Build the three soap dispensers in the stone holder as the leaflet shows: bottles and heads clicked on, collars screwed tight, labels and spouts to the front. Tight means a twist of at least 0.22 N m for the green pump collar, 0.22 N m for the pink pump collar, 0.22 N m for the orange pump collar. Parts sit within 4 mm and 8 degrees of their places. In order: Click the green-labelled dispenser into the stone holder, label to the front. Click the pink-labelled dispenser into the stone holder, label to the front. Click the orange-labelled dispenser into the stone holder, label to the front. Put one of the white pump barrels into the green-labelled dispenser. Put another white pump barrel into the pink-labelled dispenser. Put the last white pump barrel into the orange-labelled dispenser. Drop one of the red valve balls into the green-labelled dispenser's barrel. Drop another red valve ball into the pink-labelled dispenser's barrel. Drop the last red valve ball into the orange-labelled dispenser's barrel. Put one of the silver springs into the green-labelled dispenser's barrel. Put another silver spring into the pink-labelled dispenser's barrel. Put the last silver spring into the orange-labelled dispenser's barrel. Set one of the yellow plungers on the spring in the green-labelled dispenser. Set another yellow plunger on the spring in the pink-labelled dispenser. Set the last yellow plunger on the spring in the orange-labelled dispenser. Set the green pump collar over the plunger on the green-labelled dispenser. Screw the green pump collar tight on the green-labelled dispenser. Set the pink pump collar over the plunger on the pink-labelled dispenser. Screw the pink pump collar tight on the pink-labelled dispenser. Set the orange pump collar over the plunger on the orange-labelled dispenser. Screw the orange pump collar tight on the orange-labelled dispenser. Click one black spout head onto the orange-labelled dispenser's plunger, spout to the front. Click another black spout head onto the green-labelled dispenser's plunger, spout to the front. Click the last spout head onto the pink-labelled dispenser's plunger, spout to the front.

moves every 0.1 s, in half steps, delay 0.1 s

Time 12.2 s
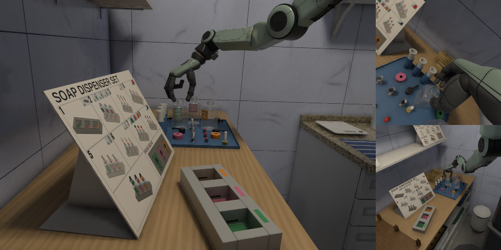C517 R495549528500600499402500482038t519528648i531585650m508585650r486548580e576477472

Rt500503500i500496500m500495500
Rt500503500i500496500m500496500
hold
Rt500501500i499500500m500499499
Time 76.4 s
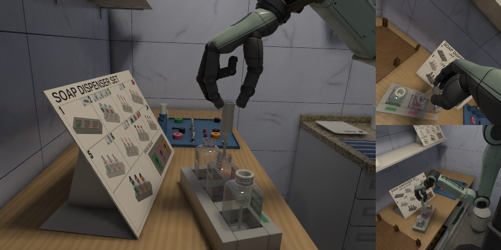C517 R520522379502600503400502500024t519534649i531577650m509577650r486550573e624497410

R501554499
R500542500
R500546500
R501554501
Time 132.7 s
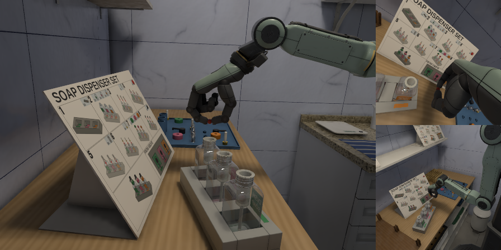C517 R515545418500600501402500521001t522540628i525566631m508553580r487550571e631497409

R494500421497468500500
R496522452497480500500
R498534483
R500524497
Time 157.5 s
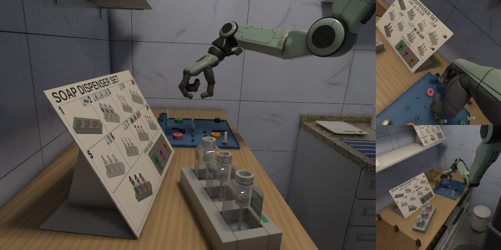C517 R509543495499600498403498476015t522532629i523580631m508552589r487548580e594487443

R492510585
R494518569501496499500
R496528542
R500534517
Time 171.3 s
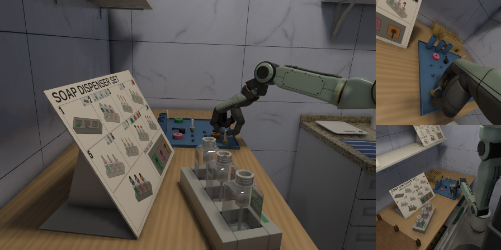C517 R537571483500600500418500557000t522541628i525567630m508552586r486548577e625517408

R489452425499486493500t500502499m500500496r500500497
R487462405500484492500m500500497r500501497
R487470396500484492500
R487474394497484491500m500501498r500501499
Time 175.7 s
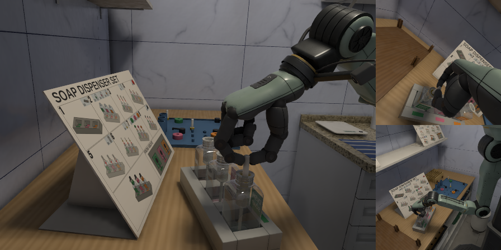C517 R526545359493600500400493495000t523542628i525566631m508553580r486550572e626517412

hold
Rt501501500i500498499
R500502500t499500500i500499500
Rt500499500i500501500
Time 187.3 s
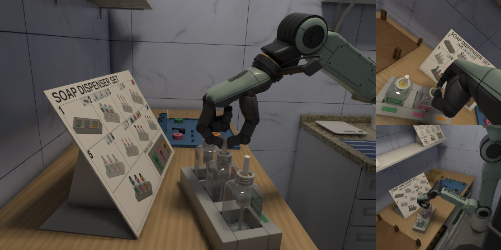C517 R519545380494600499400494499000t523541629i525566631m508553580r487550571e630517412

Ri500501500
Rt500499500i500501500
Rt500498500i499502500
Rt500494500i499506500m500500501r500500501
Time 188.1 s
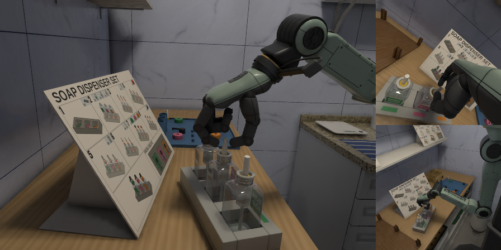C517 R519545380494600499400494499010t522535628i524575630m508553583r487549575e630517412

R500448500t500499500i500502500m500499504r500500502
R497426514500504500500i500503500
R492418532500508500500r500500501
R486436563500510497500m500500501
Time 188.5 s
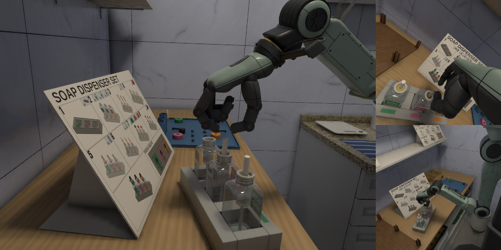C517 R519535382494600499400494500010t522536628i524577630m508552589r487548579e627517410

R479464591500512497500
R476482605500512497500
R476484608501512499500
R477484607501514499500
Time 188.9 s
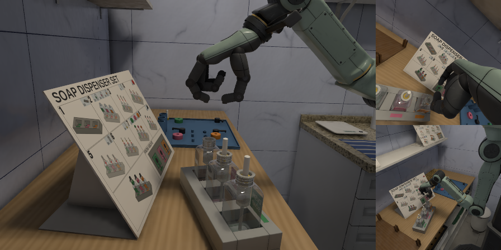C517 R515526399495600498400496509011t522535628i524578631m508552590r487548580e620517409

R477484607500514500500
R476484608501514499500
R476484608501514499500
R476482605501512499500
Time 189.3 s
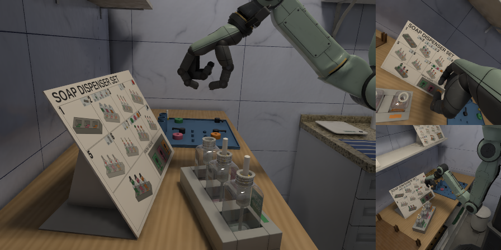C517 R510522423496600498402497518011t522535628i524578631m508552590r487548580e611516411

R476482605503512500500
R476484605503514500500
R476484605501514499500
R476484605501514499500
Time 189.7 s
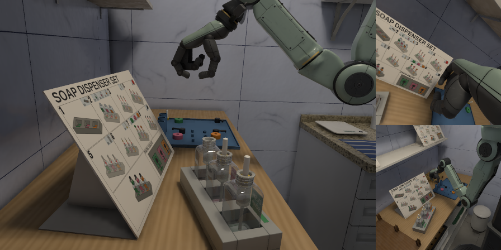C517 R505519446497600499404497528011t522535628i524578631m508552590r487548580e601514418

R476484605501512499500
R477482607501512501500
R477482607501514501500
R477484604501514499500
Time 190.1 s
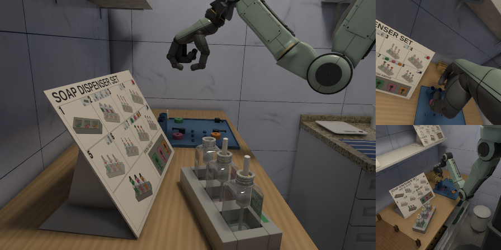C517 R500515470497600499407498537011t522535628i524578631m508552590r487548580e590510429

R476484603501514499500
R474482604503514500500
R476482605503512500500
R476484605503512500500
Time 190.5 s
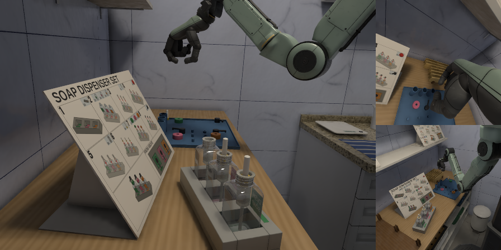C517 R494512493498600499411499546011t522535628i524578631m508552590r487548580e581502441

R476484605503514500500
R476482605501514501500
R476482605501512501500
R474484604503512500500
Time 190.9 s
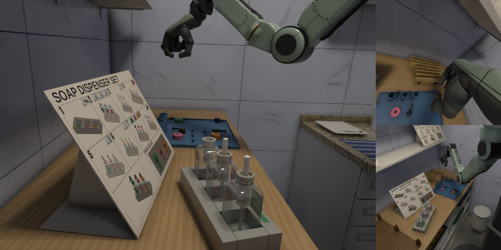C517 R489508516499600499416500554011t522535628i524578631m508552590r487548580e574492454

R476484603503514500500
R477484598503514500500
R476484594503512500500
R478488584503510500500
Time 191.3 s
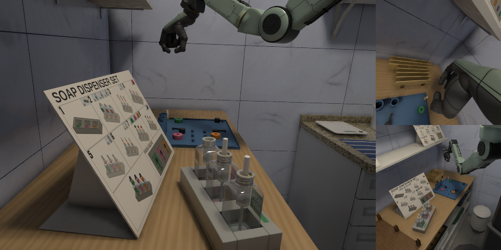C517 R484504539500600499422501562011t522535628i524578631m508552590r487548580e567478467

R481494570503510500500
R484498562503508500500
R487506551501506501500
R489526529503504503500
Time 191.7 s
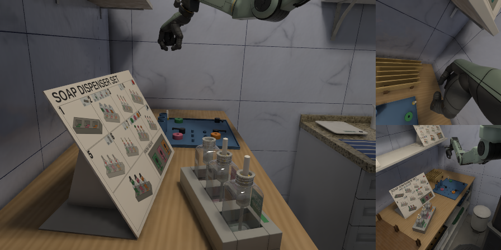C517 R481503556501600499426501567011t522535628i524578631m508552590r487548580e562461477

R493534510
R494522500
hold
hold
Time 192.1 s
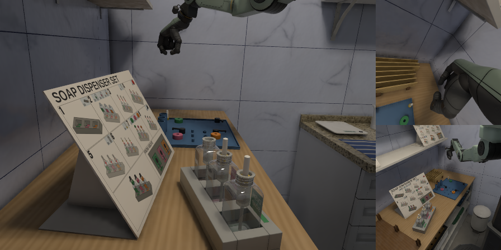C517 R480508561500600500427500569011t522535628i524578631m508552590r487548580e562457479

hold
R500502500
R500508500e500506500
R500516500e500518500
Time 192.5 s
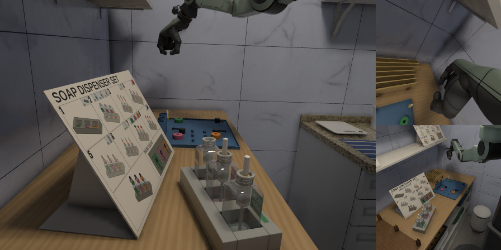C517 R479508561500600500427500569011t522535628i524578631m508552590r487548580e562457479

R500528497e499528499
R499536499e499532499
R500544500e500534500
R500540500e500536500
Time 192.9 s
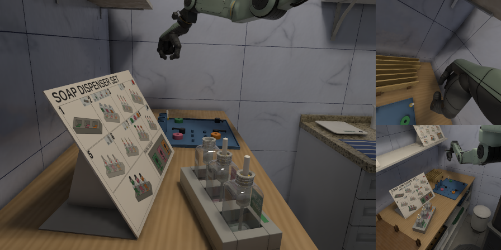C517 R479514560500600500427500569011t522535628i524578631m508552590r487548580e562462479

R500534500e499536501
R500534500e499536501
R500536500e500536500
R500536500e499536501
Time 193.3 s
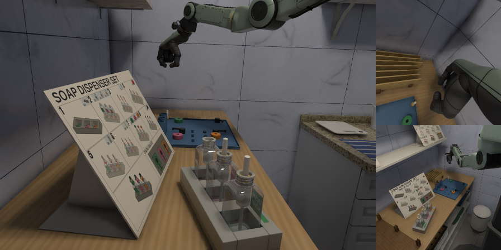C517 R479522560500600500427500569011t522535628i524578631m508552590r487548580e562470479

R500534500e499536501
R500534500e499536501
R500538500e500538500
R500538500e500538500
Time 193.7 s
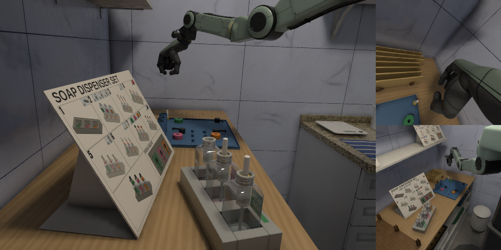C517 R479530561500600500427500569011t522535628i524578631m508552590r487548580e562478479

R500538500e500538500
R500536500e500538500
R501536499e499538499
R500532500e499534499
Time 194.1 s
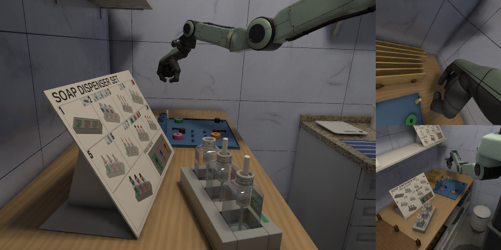C517 R479539561500600500427500569011t522535628i524578631m508552590r487548580e562487479

R500534500e499534501
R500534500e499536501
R500538500e499538499
R500536500e499538499
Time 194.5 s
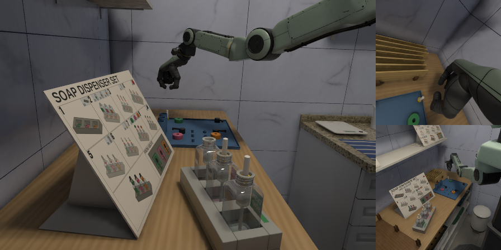C517 R480547561500600500427500569011t522535628i524578631m508552590r487548580e562494479

R499536499e499538499
R499538499e499538499
R500538500e500538500
R500538500e500538500
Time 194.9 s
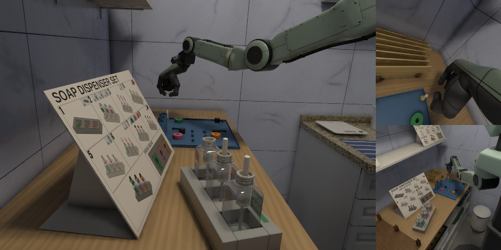C517 R479555560500600500427500569011t522535628i524578631m508552590r487548580e562503479

R500538500e500538500
R501536499e500538500
R501534499e500536500
R500528500e499532501
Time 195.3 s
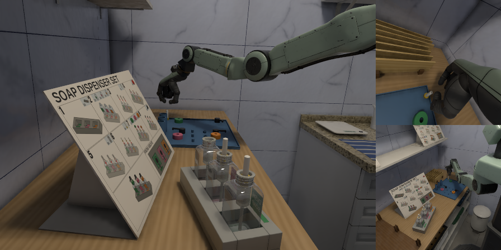C517 R479563560500600500427500569011t522535628i524578631m508552590r487548580e562511479

R500520500e499530501
R500508500e499520501
hold
hold
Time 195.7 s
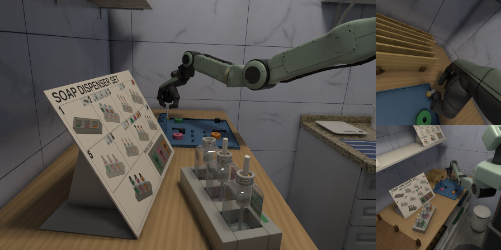C517 R479568560500600500427500569011t522535628i524578631m508552590r487548580e562518479

hold
hold
R497516500
R496528498t500501501i500498500
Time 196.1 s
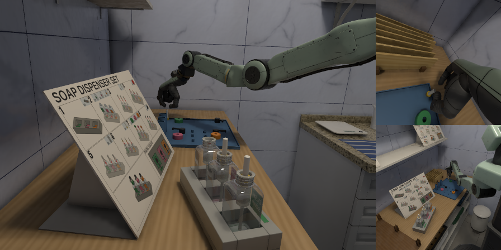C517 R479568560500600500427500569011t522535628i524578631m508552590r487548580e562517479

R496530498t500505500i500495500
R499524499i500495500
R499512499t500503500i501495500
Ri501495500
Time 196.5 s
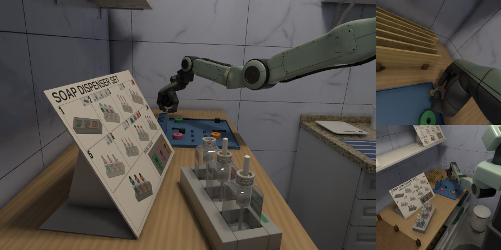C517 R479573560500600500427500568005t522539629i524574631m508552590r487548580e561517479

R500500500t500501500i501495500
Rt500502500i500495500
Rt500503500i500495500
Rt500504500i500498500
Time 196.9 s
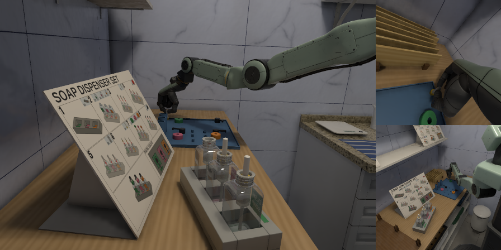C517 R479574560500600500427500568001t523540629i525568631m508552590r487548580e561517479

Rt500501499i500499499m500500499r500500499
Rt500502498i500498498m500500496r500500497
R500498500r500500496
R501474499t501503499i501496499m500500496
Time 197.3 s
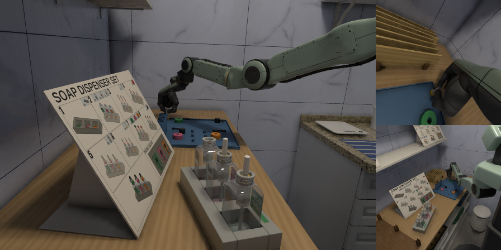C517 R479574560500600500427500569000t522541629i525567631m508552588r487548579e561517479

R500450494i501496499m500500496r500500497
R503444480500498500500t500503499m500500496r500500497
R508452465499494501500m500500496r500501497
R513460455500492503500
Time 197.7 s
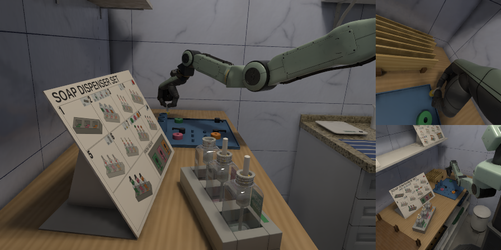C517 R479565558499600500427499568000t522541628i525566631m508553583r487548574e562519478

R514474442498492504500
R517492431498490504500r500501498
R518504423498488504500
R521508411500488506500
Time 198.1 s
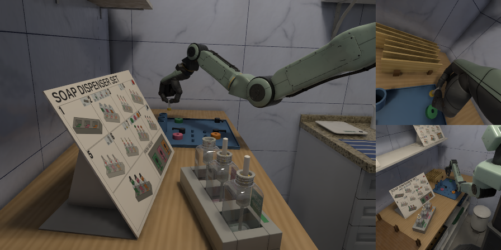C517 R482559546496600500423497563000t522541628i525566631m508553580r487550572e566532471

R523508402500486506500
R524508397500486506500
R525508399498486507500
R524510397498486507500
